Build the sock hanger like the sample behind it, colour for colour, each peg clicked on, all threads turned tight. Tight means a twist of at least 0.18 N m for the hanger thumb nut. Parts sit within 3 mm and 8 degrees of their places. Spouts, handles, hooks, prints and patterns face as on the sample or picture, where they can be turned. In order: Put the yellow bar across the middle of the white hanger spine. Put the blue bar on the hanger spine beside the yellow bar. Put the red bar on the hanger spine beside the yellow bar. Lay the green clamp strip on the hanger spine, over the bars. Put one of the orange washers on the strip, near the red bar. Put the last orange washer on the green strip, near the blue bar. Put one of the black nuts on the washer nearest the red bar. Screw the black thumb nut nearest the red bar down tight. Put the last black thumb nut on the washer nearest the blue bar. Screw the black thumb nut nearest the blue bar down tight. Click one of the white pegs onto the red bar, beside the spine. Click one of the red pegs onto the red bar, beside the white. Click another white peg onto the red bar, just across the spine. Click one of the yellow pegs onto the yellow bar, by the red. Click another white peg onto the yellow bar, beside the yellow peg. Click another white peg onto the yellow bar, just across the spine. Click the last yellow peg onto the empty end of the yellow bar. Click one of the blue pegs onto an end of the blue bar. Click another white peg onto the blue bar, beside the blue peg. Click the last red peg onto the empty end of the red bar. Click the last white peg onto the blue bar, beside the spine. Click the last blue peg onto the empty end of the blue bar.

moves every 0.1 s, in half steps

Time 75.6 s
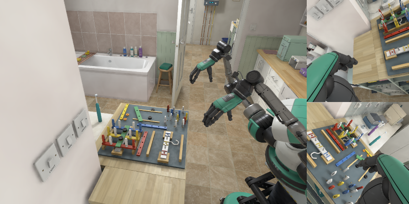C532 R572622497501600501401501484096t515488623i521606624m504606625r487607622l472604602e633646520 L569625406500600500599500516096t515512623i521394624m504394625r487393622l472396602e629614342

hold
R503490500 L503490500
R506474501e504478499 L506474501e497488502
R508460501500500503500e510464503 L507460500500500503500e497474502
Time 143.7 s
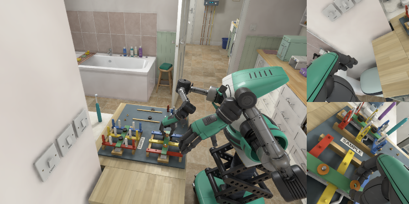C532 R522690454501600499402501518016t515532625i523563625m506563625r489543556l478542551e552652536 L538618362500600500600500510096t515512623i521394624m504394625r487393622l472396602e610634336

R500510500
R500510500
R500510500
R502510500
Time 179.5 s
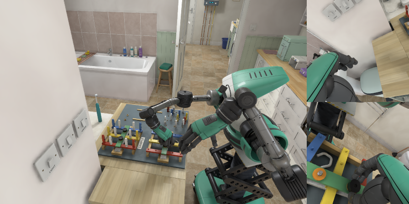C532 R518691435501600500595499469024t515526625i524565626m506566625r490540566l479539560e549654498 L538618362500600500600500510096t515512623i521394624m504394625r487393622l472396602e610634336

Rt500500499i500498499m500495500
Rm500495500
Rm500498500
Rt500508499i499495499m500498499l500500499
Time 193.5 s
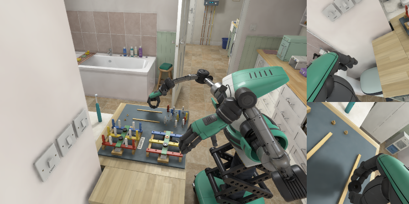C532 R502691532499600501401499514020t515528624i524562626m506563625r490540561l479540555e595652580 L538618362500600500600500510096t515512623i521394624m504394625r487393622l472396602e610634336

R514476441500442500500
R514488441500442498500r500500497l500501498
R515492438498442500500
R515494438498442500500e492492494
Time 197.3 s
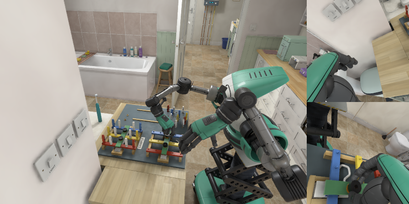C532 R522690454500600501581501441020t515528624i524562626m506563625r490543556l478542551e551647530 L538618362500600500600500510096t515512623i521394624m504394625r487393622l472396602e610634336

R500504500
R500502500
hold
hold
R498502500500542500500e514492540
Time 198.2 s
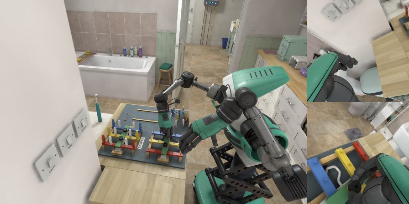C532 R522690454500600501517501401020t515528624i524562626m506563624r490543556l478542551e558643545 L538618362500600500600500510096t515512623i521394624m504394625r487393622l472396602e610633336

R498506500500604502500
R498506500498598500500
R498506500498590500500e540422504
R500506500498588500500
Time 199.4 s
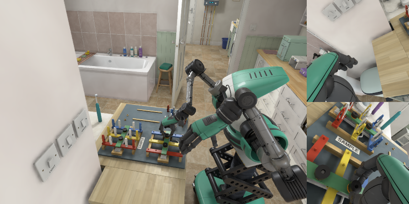C532 R521690454500600500405500530019t514528624i524561625m506563624r490543556l478542551e566614526 L538618362500600500600500510096t515512623i521394624m504394625r487393622l472396602e610634336

R502506501502606500500t501503500i500498500m500499500e473516410
R502504501502594500500t500499500i500501500m500501500
R502504500501560498500t500499500i500502500m500501500
R502500500502516500500t500498500i499502500m500502500
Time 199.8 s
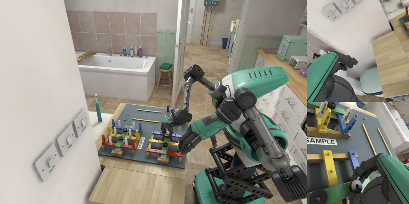C532 R521691455500600500441500581023t514526624i524564626m506565625r490543556l478542551e562617511 L538618362500600500600500510096t515512623i521394624m504394625r487393622l472396602e610634336

R502496501500456500500t500498500i500502500m500502500
R502496501500410500500t501495500i500508500m500506500r500499502l500499501
R502496501500392500500t501497500r500497503l501497503e516498595
R500498502500390500500t501499500i500505500r500498506l501498505
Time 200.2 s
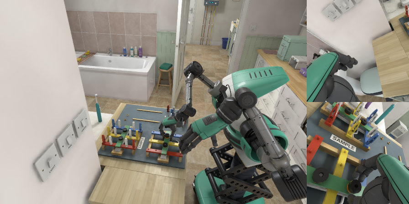C532 R521690455500600501405500530034t515522624i524571626m506571625r490541558l478539553e563616524 L538618362500600500600500510096t515512623i521394624m504394625r487393622l472396602e610634336

R500500500500388500500r500499504e517526607
R500500500500390500500l500500502
R500500500500392500500m501500500r500500502l500500502e516544589
R500500502498396500500r500500502
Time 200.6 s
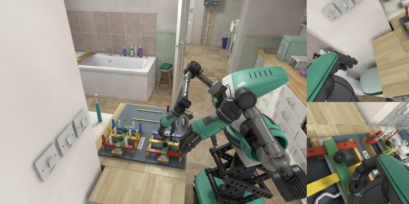C532 R522690454500600502412501452033t515523624i524571626m506571625r490540562l478539557e566624545 L538618362500600500600500510096t515512623i521394624m504394625r487393622l472396602e610634336

R500500500498402500500r500500502
R498498500498408500500r500500502l500500502
R498498500500410498500r500500502e477582522
R498500500500406498500r500500502e466602504
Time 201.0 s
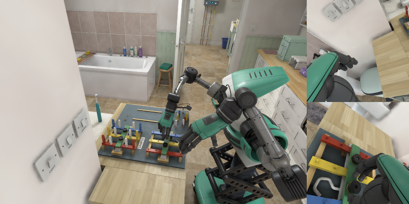C532 R522690454500600502455501411033t515523624i524571626m507571625r490540565l478539559e565637553 L538618362500600500600500510096t515512623i521394624m504394625r487393622l472396602e610634336

R499502502500402498500l501500501
R499502502500396498500
R500500500500390500500
R500500498500388500500
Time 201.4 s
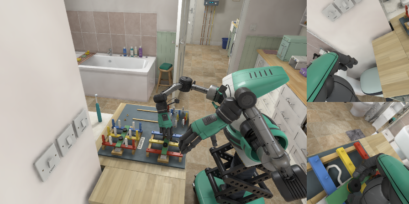C532 R521690454500600501539501408033t515523624i524571626m507571625r490540566l479539560e557651545 L538618362500600500600500510096t515512623i521394624m504394625r487393622l472396602e610634336

R501500498500388500500
R502500500500388500500e466496397
R502500500502388500500t500504500i500494499m500496500
R500500500502388501500t500505500i500493499m500495500e483484391
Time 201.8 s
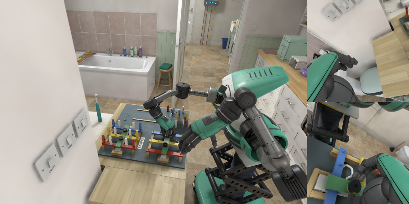C532 R522690454501600499594499466029t515525624i524568625m507569625r490540566l479539560e549653525 L538618362500600500600500510096t515512623i521394624m504394625r487393622l472396602e610634336

R500500500502406501500t500505500i500494500m500495500e492480411
R500498500502448501500t500504500i500496500m500495500
Rt500499500i500501500m500495500
R500498502i500501500m500495500
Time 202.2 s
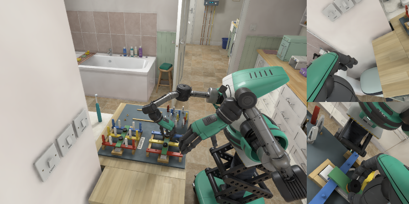C532 R522690454501600500600499499024t515526625i524565625m507564626r490540566l479539560e548651513 L538618362500600500600500510096t515512623i521394624m504394625r487393622l472396602e610634336

R500498502502500501500t500504499i499498500m500499500
Rt501514497i499493499m499497498r500500498l500500498
R498500500502516501500t502521494i499490497m499493496r500500497l500500497
R498500500500558502500t502522494i499490497m499491496l501500497e502500549
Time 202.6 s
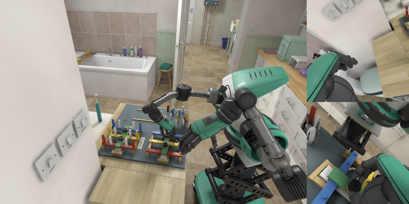C532 R521690454500600501599500489020t514528624i524564625m506563625r490540564l479539557e548651514 L538618362500600500600500510096t515512623i521394624m504394625r487393622l472396602e610634336

R500500500500594500500i498489497m500490496r500500497l501501497
R500500502498608500500m500491497r500500497e518502605
R500502502498612500500l500500498
R500504502498612500500t504519494i498489496r500500497l500500498e535492605
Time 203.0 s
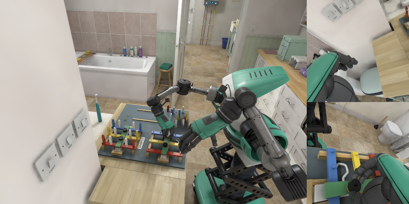C532 R521690454500600501562501422020t514529624i524564626m506563625r490540561l479540555e552651534 L538618362500600500600500510096t515512623i521394624m504394625r487393622l472396602e610633336

R500504500498610500500
R500504500498610500500t504520494r500501497l500501498e545472581
R500504500498608500500
R502502500498602500500e540452544
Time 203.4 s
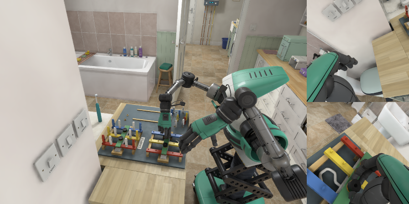C532 R521691454500600501488501401020t515528624i524564625m506562625r490541558l479540552e561645550 L538618362500600500600500510096t515512623i521394624m504394625r487393622l472396602e610634336

R502502500498594500500m500493497r499501499l500501499e535442524
R502502500500592500500
R501502498500592500500
R501502498500592502500m500492497r500501499l500501499e506440466
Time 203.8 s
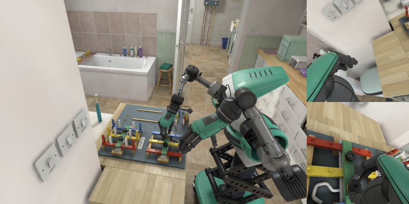C532 R521691454501600501428501431020t513528624i524563625m506562625r490542557l478541552e566633552 L538618362500600500600500510096t515512623i521394624m504394625r487393622l472396602e610634336

R501502498500596502500
R501502498500602502500
R501502498500606500500t506521493r500501499e483454416
R500502498502608500500
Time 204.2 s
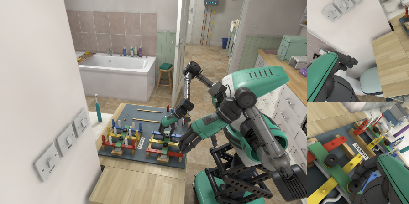C532 R521691455501600500400501499020t513528624i524563625m506563625r490543556l478542551e564623540 L538618362500600500600500510096t515512623i521394624m504394625r487393622l472396602e610634336

R499502496502610500500e483466391
R499502496502610501500t503513497i499494498m500495498
R499502496502612501500t500502500i500499500m500499500
R501502496502596500500t500499500i500501500m500501500e486506413
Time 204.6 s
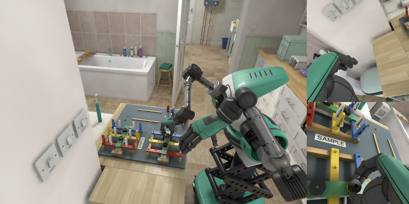C532 R521691455500600500430500571022t512527624i524564625m506564625r490543556l478542551e561619518 L538618362500600500600500510096t515512623i521394624m504394625r487393622l472396602e610634336

R501500498502560500500t500499500i500502500m500501500
R502498500502510500500t501498500i500502500m500501500
R502496500502450500500t500497500i500503500m500501500
R500496500500406500500t501496500i500505500m500505499r500499502l500499502e513492577
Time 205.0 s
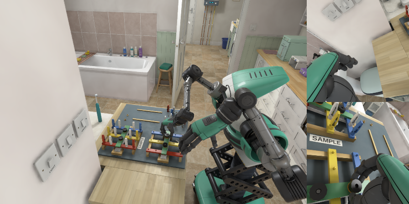C532 R521690454500600501423499564027t513525624i524567625m506567626r490543556l478542551e560619515 L538618362500600500600500510096t515512623i521394624m504394625r487393622l472396602e610634336

R500498502500390500500t501497500m500506499r500499504l500499503
R500498502500390500500t502498500m500504500r500497505l500499503e518512605
R500498500500390500500r500498506l501498505
R502498500500390500500t501500500m500499500r500500504l500499503e519538600
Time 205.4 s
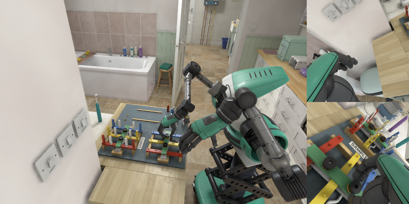C532 R521690454501600501400501498033t515523624i524570625m506572625r490540561l478540555e564621536 L538618362500600500600500510096t515512623i521394624m504394625r487393622l472396602e610634336

R500500502500390500500m500499500r500500504l500500503
R499500502498394500500l500500502e514552571
R498500500498402500500r500500502
R498498500500410500500
